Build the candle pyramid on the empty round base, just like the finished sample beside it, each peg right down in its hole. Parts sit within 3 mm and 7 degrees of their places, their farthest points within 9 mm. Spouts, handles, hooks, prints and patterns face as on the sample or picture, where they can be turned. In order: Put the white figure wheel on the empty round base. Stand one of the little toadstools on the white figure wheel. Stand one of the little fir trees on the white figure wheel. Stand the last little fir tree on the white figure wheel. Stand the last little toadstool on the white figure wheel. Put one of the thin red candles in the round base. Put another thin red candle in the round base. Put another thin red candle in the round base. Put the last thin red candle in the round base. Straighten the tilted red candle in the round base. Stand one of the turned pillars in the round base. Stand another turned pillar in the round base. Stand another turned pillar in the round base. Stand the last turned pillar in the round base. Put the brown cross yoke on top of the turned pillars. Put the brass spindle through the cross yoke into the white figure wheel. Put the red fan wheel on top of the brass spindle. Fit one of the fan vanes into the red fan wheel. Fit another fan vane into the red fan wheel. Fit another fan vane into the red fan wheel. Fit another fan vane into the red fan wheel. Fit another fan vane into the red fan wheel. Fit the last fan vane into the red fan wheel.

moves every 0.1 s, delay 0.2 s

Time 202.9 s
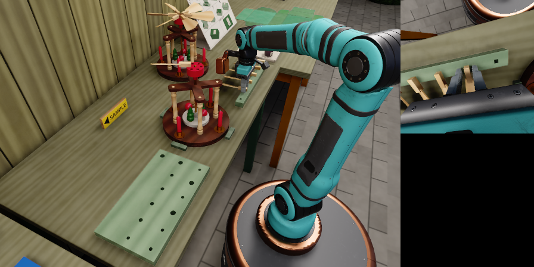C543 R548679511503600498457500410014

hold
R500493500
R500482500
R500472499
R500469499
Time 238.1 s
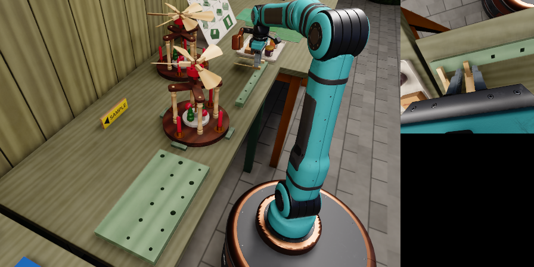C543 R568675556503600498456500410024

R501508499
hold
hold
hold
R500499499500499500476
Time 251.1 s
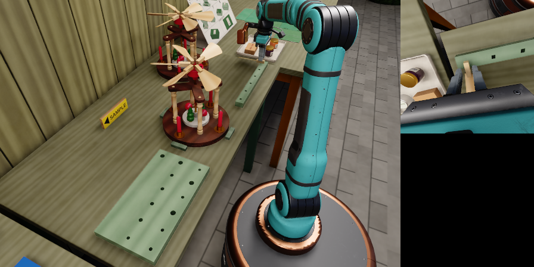C543 R575676571503600498457500410024

R500503499
hold
hold
R500499499500501500476
hold
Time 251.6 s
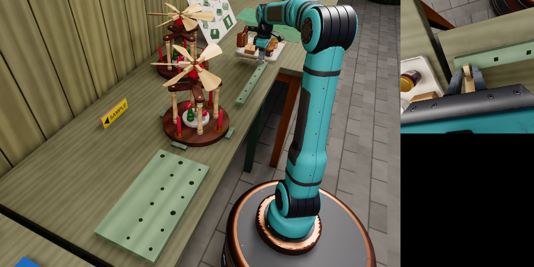C543 R575679571503600499457500410024

hold
hold
R500492499
R500481499
R500471499
R500469499
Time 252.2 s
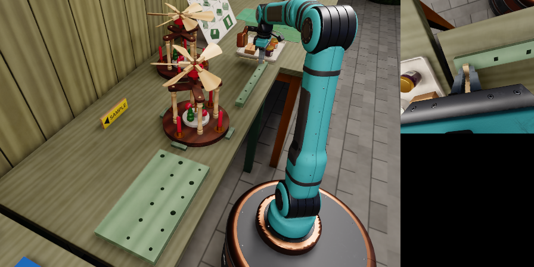C543 R575678571503600498456500410011

R500475499
hold
R500493498
hold
hold
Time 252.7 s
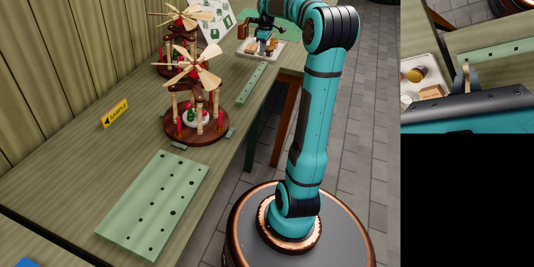C543 R575668571503600498456500410011

hold
hold
R500499499
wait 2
R500486497500506500500
R498473495500513500500
R496461491500519500500
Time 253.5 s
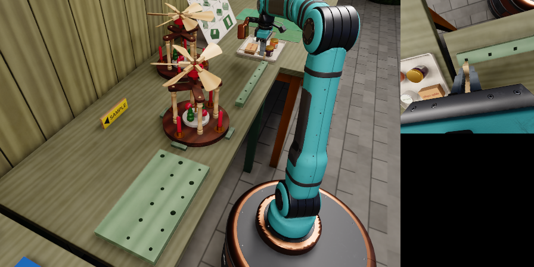C543 R575668571503600498455500411011

R493459487500522500500
R490461483500523500500
R487463479500524500500
R484466475500524500500
R481469471500524500500
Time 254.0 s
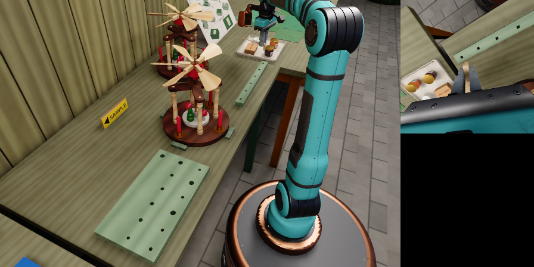C543 R572652566503600497429500429011

R479473467500523500500
R478475464500523500500
R476477461500524500500
R475478460500524501500
R474479459500524501500
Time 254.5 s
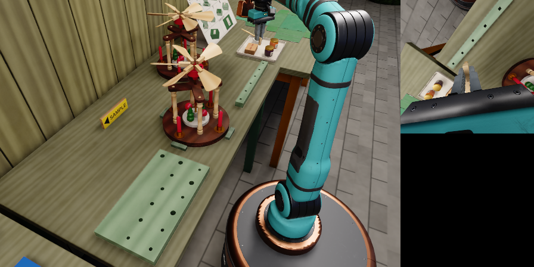C543 R563640552502600497409500459011

R474480458500524501500
R473480458500524500500
R473480458500524500500
R473480458500524500500
R474480458500524500500
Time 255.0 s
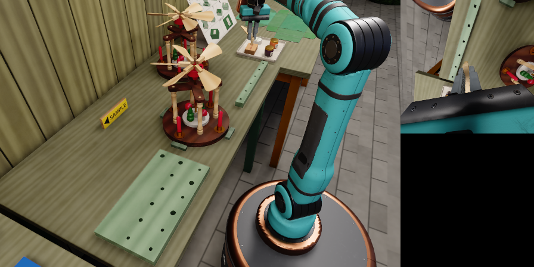C543 R551632535500600497400500494011

R474480458500524500500
R474480458500524501500
R473480458500524501500
R473480458500523501500
R473480458499523500500
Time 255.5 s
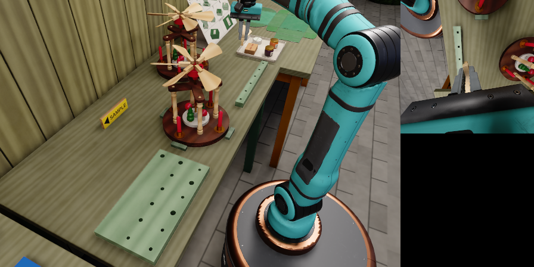C543 R539624517499600497405500530011

R474481458499524500500
R474481458499524500500
R474480458500524501500
R474480458500524501500
R474480458500524501500
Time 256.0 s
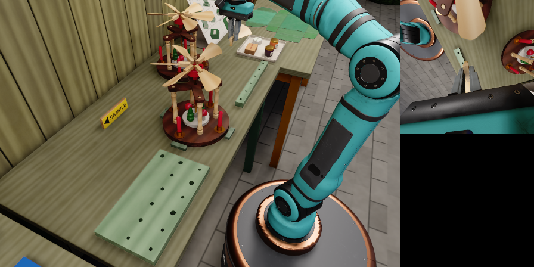C543 R527616499498600498421500562011

R474481458499524500500
R474481459499524500500
R474483460499524500500
R476484461500524500500
R477488463500523501500
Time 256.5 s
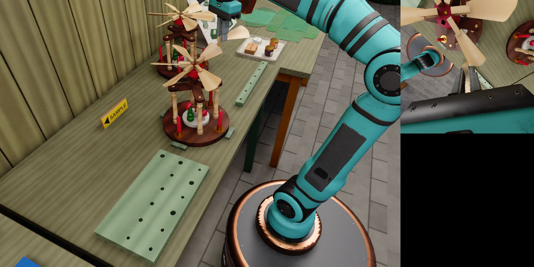C543 R516608481498600499449500586011

R478492466500523501500
R480498469499524501500
R482504472499524500500
R486511477499524500500
R489518482500522500500
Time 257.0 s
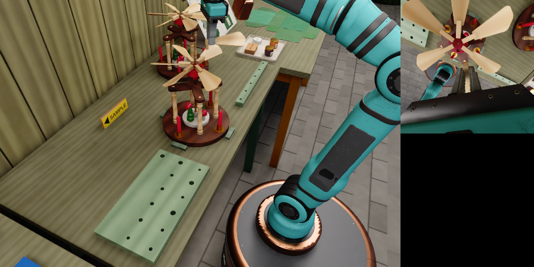C543 R506605467497600500483500598011

R493522488500518500500
R497523493500513500500
R499516497500508501500
R501508499
hold
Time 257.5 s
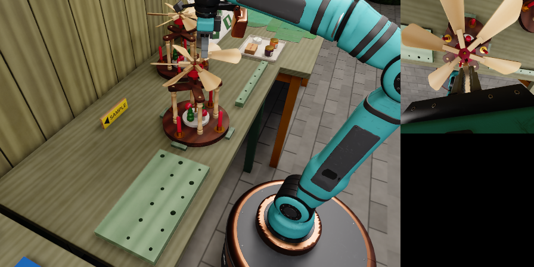C543 R503614462497600501508500600011

hold
hold
hold
hold
R501499500
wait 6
R500503499
R500508499
R500512499
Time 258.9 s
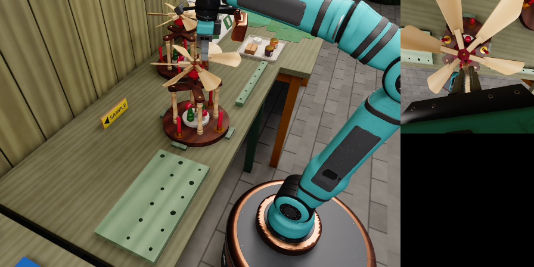C543 R503615462497600501509500600011

R501514499
R501516499
R501518499
R500515499
hold
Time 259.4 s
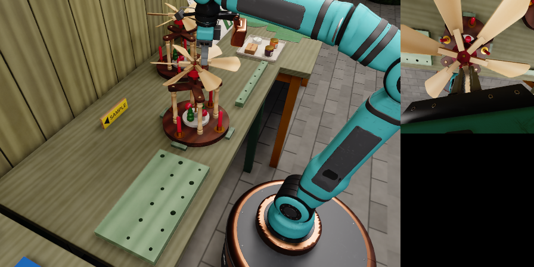C543 R503620462496600501509500600011

hold
hold
R501501500499499498500
R502498500499499496500
hold
hold
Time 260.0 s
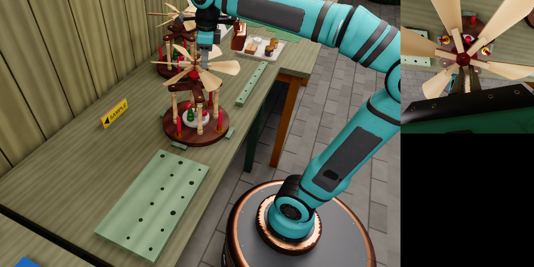C543 R503622462497600500509500600011

hold
hold
hold
R501498500500500500510
R501498500500500500508
hold
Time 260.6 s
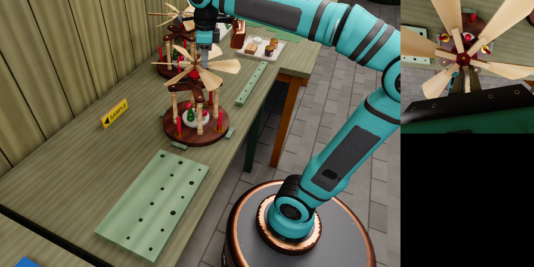C543 R503622462500600500508500600011

hold
R500493499
R501482499
R501469499
R501459499
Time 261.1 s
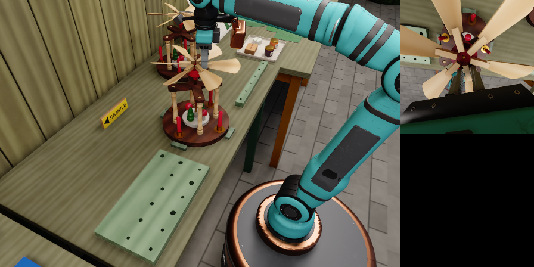C543 R503621462500600500508500600019

R501453500
R501451500
R501454499500500500540
R501462499500500500540
R501474499500500500527
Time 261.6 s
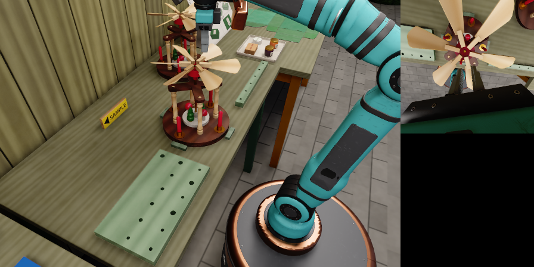C543 R503603462500600500508500600022

R501486499
hold
R501498499
hold
hold
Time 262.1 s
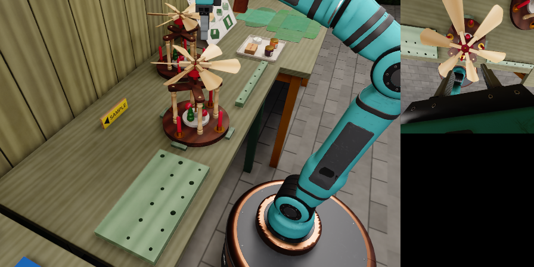C543 R503594462500600500508500600060

hold
hold
hold
hold
hold
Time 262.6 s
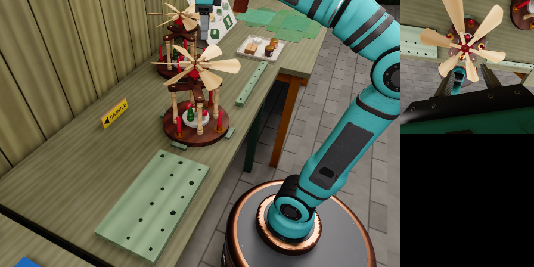C543 R503594462500600500508500600060

hold
hold
hold
hold
hold
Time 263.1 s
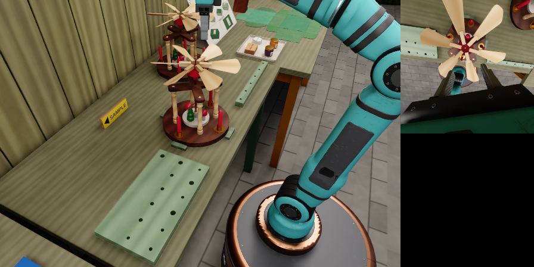C543 R503594462500600500508500600060

done
